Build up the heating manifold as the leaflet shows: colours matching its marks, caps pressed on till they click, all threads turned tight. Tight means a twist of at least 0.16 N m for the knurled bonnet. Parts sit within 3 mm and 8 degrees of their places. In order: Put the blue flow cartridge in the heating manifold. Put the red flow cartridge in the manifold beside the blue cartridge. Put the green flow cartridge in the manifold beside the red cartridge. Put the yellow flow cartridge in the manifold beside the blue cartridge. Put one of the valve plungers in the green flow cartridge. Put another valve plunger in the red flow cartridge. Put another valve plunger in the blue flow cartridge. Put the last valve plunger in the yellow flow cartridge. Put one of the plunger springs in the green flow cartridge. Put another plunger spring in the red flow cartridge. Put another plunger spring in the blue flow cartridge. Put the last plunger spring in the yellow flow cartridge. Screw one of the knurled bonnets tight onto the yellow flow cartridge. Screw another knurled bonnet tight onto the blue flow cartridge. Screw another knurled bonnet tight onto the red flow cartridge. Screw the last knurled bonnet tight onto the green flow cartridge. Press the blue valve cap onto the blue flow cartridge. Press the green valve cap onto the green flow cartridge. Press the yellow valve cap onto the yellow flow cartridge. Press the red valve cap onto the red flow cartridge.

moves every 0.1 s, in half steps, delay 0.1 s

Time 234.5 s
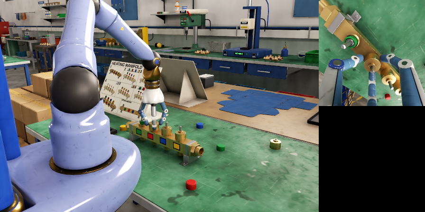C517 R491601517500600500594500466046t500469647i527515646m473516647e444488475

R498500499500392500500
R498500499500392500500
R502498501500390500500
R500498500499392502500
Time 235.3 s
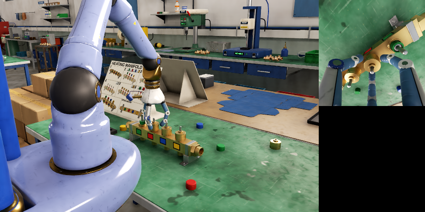C517 R492601517500600500528500596047t500468646i527516646m473516647e458481469

R500500500499390502500
R501498498502392501500e529494488
R498498499502392501500
R498500499500392500500
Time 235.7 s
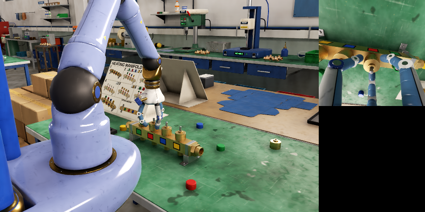C517 R492601517500600500448500586047t500468646i527516646m473516647e465480467

R500500500500394500500
R500500500499392502500
R500498500499392502500
R500500500502398501500
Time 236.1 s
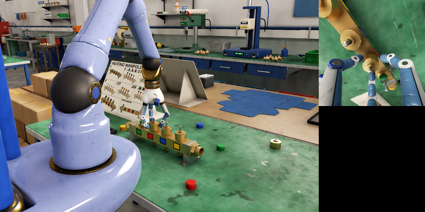C517 R491601517500600500402500521047t500468646i527516646m473516647e473480464

R500500500502438501500
R501500498500478500500
hold
hold
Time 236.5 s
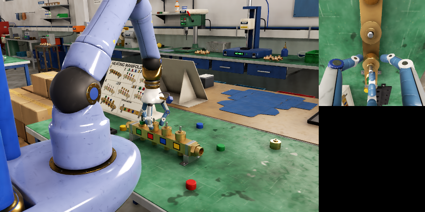C517 R492601517500600500404500472047t500468646i527516646m473516647e477480462

Rt500502500i498499500m503498500
Rt500505500i496498500m505497500
Ri496498500m505497500
Rt500505500i496498500m505497500
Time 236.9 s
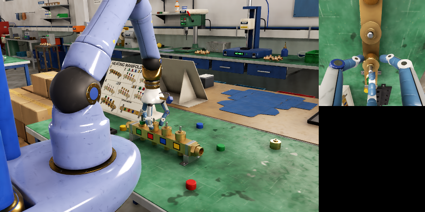C517 R492601517500600500404500472040t500471647i524514646m476514647e477480462

Rt500499500i496497500m502498500
Rt500499500i496497500m500499499
Ri499499500
Rt500507498i495497498m508495497
Rt500512497i490495496m514492495
Rt500510497i491495496m512493496
R500498500500506500500t500510497i489494495m513492495
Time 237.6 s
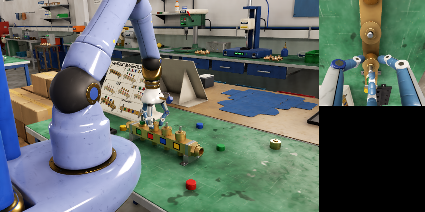C517 R492601517500600500404500472035t500473647i521512646m478513647e477480462

R500500500500534500500t500510496e484498505
R500500500500564500500
R498498499500586500500t500510496i488494495m513490494
R501500498500600500500t500512496i487493494m514489493
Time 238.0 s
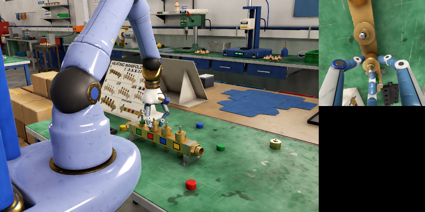C517 R491601517500600500400500497034t500473647i521512646m479513647e475480463

R501500498498606499500t500513495i485492493m516488492
R501498498498608499500t500514495i485491492m517488491
R501500498498608499500t500513495
R502500496500606500500e461504513
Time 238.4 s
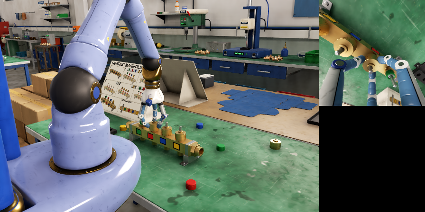C517 R491601517500600500427500568034t500474646i520512646m479513647e468480466

R502498496500606500500
R500498496498604499500
R500498496498606499500
R500498496500606500500
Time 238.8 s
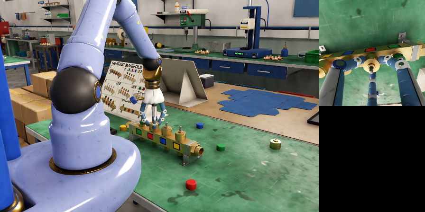C517 R492601517500600500497500600034t500475646i520513646m479514647e461481468

R500498496500604500500
R500498496500606500500i484490492m516486491
R499498497498608499500
R499498497500606500500e460516515
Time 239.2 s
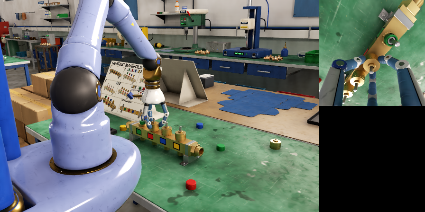C517 R492601517500600501570499571034t500475646i521512646m480514647e454483471

R497498496500604500500
R497498496500606500500
R499498497500606500500
R499498497500606500500i483491492m515486492
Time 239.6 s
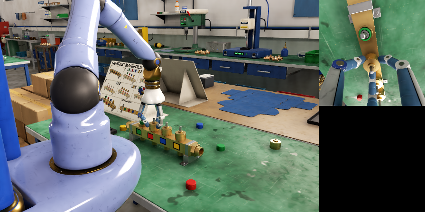C517 R492601517500600500600500499034t500474646i521512646m480514647e446486474

R498498499500606500500
R498498499500606500500e464524512
R498498499500606500500
R498498499500606500500
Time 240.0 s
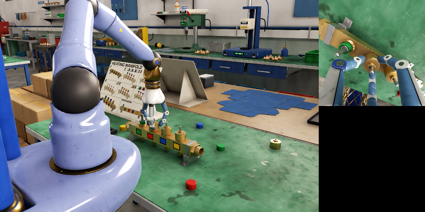C517 R492601517500600500569500428034t500474646i521512646m479513647e440491476

R498498499500606500500
R497498501500598500500e472526510
R499498502500562500500
hold
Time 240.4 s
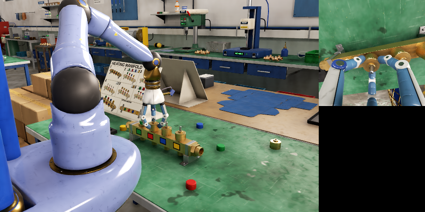C517 R492601517500600500498500400034t500474646i520512646m479513647e434496478

hold
hold
R500500500500500500500
hold
hold
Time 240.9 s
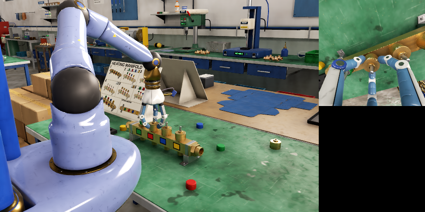C517 R492601517500600500488500401034t500474646i520512646m479513647e433497479

hold
R500498500500494500500t500508497i490495495m510492495
R499496502500488500500t500501499i498499499m502499499
R499498502500478500500t500499500i501500500m499500500
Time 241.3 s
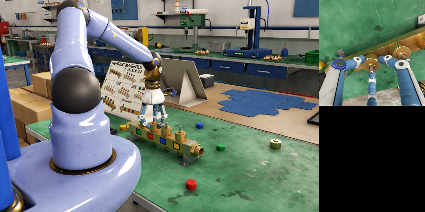C517 R492601517500600500490500400034t500474647i520513646m479513647e433497479

R500498500500462500500t500498500i501500500m499500500
R500498500500430500500t500498500i501500500m499501500
R500500500500404500500t500497500i502500500m498502500
R501500498500394500500t500497500i504501500m497502500e524478490
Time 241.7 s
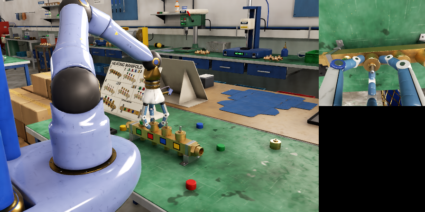C517 R491601517500600500530500405039t500471646i523515647m477514647e435494478

R499500497500392500500t500498500
R498498499500390500500i503501500m497501500
R500498500500392500500
R500500500500392500500m499500499
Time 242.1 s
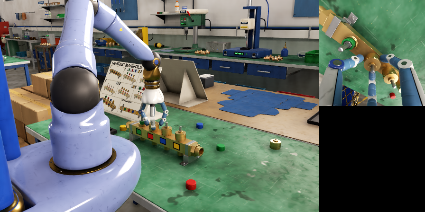C517 R491601517500600500590500456046t500469647i526515647m473516647e441489475

R500500500500392500500e531484489
R500500500499392502500
R500498500499392502500
R501498498500392500500
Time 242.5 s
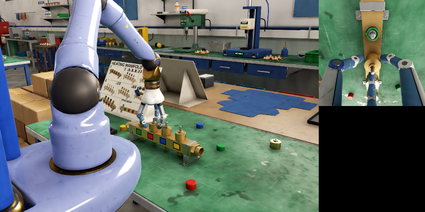C517 R491601517500600500593500536046t500469647i527515647m473516646e449485473

R501500498500392500500
R500500500499392502500e531490489
R500500500499392502500
R500500500500392500500
